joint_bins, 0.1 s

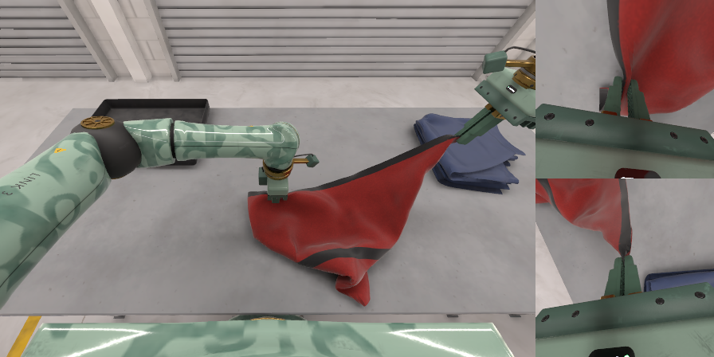R joints 83 69 -64 90 139 -122 -28, 473 -420 1051, 0 20 -98, 100 2 0, 3. L joints 81 6 -99 83 104 -94 17, 442 -23 853, -1 1 -100, -100 0 1, 11. Torso joints 336. Base. Head 0 54. Camera 140 0 1362, 58 0 -81, 0 -100 0

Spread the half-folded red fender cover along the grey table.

128 128 128 130 127 129 129 0 132 131 129 133 133 125 130 12 128 128 128 128 128 128
